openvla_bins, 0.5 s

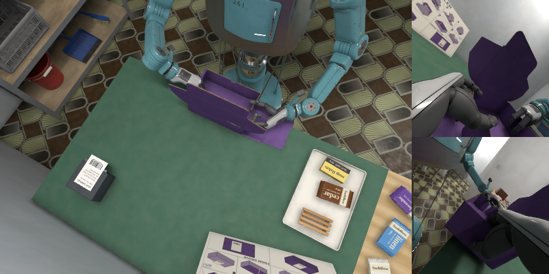R -35 -181 1049, 21 36 91, 88 33 -34, 4, tips 20 37 123, 29 55 124, 5 56 124. L 161 -97 982, -90 -39 18, 42 -87 25, 36, tips 20 -11 125, 17 -83 126, 6 -43 73. Base. Camera 1847, -8 -31 -95

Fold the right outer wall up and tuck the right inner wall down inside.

128 130 133 133 118 131 0 126 120 133 128 132 130 128 131 129 128 128 128 128 128 128 105 128 128 128 128 128 128 128 128 128 128 128 128
